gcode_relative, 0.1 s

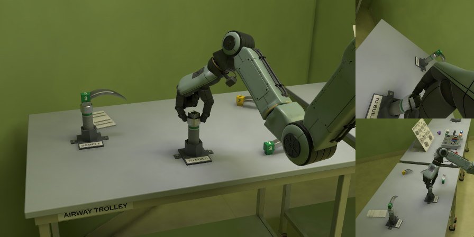R 675 134 129, 16 -9 -98, 51 86 0, 19, tips 19 29 148, 20 81 150, 8 52 79, -14 49 71. Base. Camera -489 646 697, 85 -34 -41, -37 -93 -1

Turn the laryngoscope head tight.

G91 G1 X0.4 Y0.6 Z0.1 A1.5 B1.5 C-8.4 S4.1
M100 (middle) 0.0 1.0 -1.7
M100 (ring) 0.0 0.9 -2.0
